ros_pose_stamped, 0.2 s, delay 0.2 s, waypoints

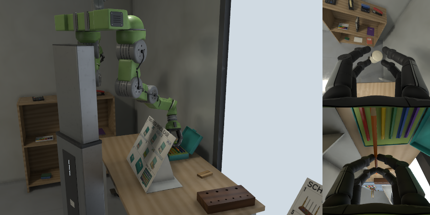R 416 -168 859, -24 -41 -88, 88 -47 -2, 2, tips 18 -9 146, 18 8 146, -18 6 145, -18 -6 145. L 380 622 1321, 42 61 -67, 90 -35 25, 25, tips 18 21 147, 18 -20 147, -18 -20 147, -18 20 147. Base. Camera -743 -1280 1489, 66 71 -24, 73 -68 0
right_pose: {position: {x: 0.4156, y: -0.1678, z: 0.8589}, orientation: {x: 0.829, y: 0.502, z: -0.215, w: 0.117}}
right_gripper: {position: 0.0018}
right_thumb: {thumb_x: 0.0184, thumb_y: -0.0093, thumb_z: 0.1457}
right_index: {index_x: 0.0184, index_y: 0.0085, index_z: 0.1460}
right_middle: {middle_x: -0.0184, middle_y: 0.0056, middle_z: 0.1454}
right_ring: {ring_x: -0.0184, ring_y: -0.0056, ring_z: 0.1452}
left_pose: {position: {x: 0.3796, y: 0.6216, z: 1.3213}, orientation: {x: -0.726, y: -0.556, z: -0.385, w: 0.125}}
left_gripper: {position: 0.0250}
left_thumb: {thumb_x: 0.0184, thumb_y: 0.0205, thumb_z: 0.1468}
left_index: {index_x: 0.0184, index_y: -0.0205, index_z: 0.1468}
left_middle: {middle_x: -0.0184, middle_y: -0.0205, middle_z: 0.1468}
left_ring: {ring_x: -0.0184, ring_y: 0.0204, ring_z: 0.1468}
base: {forward: 0.0000, left: 0.0000, turn_left: 0.000}

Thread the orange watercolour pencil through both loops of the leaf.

right_pose: {position: {x: 0.4209, y: -0.1559, z: 0.8556}, orientation: {x: 0.814, y: 0.519, z: -0.220, w: 0.140}}
right_gripper: {position: 0.0000}
right_thumb: {thumb_x: 0.0184, thumb_y: -0.0002, thumb_z: 0.1416}
right_index: {index_x: 0.0184, index_y: -0.0050, index_z: 0.1395}
right_middle: {middle_x: -0.0184, middle_y: -0.0062, middle_z: 0.1398}
right_ring: {ring_x: -0.0184, ring_y: 0.0062, ring_z: 0.1396}
left_pose: {position: {x: 0.3796, y: 0.6213, z: 1.3214}, orientation: {x: -0.731, y: -0.550, z: -0.383, w: 0.127}}
left_gripper: {position: 0.0251}
left_thumb: {thumb_x: 0.0184, thumb_y: 0.0208, thumb_z: 0.1471}
left_index: {index_x: 0.0184, index_y: -0.0208, index_z: 0.1469}
left_middle: {middle_x: -0.0184, middle_y: -0.0208, middle_z: 0.1469}
left_ring: {ring_x: -0.0184, ring_y: 0.0207, ring_z: 0.1469}
base: {forward: 0.0000, left: 0.0001, turn_left: 0.000}
